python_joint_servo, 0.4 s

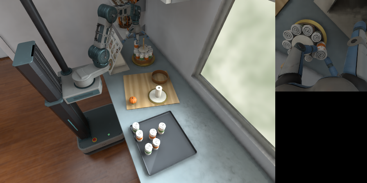R joints -17 -14 25 85 0 70 -54, 585 266 997, 0 0 -100, 9 100 0, 38, tips 0 -29 157, 120 0 141, 0 29 158, -118 0 143. Torso joints 589. Base. Camera 177 -813 1683, 22 59 -78, 93 -37 -2
arm.servo_j([-0.293, -0.248, 0.442, 1.478, 0.008, 1.220, -0.945])
arm.gripper.move(0.038)
arm.move_thumb(0.000, -0.029, 0.157)
arm.move_index(0.120, 0.000, 0.141)
arm.move_middle(0.000, 0.029, 0.158)
arm.move_ring(-0.118, 0.000, 0.143)
torso.move(0.589)
base.move(0.000, 0.000, 0.000)

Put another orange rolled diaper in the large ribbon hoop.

arm.servo_j([-0.303, -0.270, 0.501, 1.473, 0.118, 1.192, -1.014])
arm.gripper.move(0.024)
arm.move_thumb(0.000, -0.028, 0.157)
arm.move_index(0.121, 0.000, 0.141)
arm.move_middle(0.000, 0.025, 0.157)
